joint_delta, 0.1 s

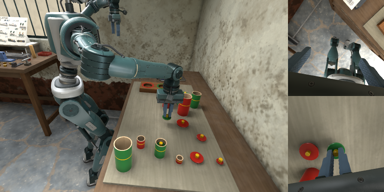R joints 94 94 -108 102 -94 76 -57, 340 -517 900, 0 -1 -100, -91 41 0, 12. L joints 127 48 -93 123 -56 97 -104, 313 163 1160, 0 0 -100, 0 -100 0, 110. Torso joints 414. Base. Camera -18 -962 1321, 40 76 -51, 90 -44 4

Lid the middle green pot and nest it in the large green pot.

R581567494501498577435488 L501499501498502502500500 T499 B500500500
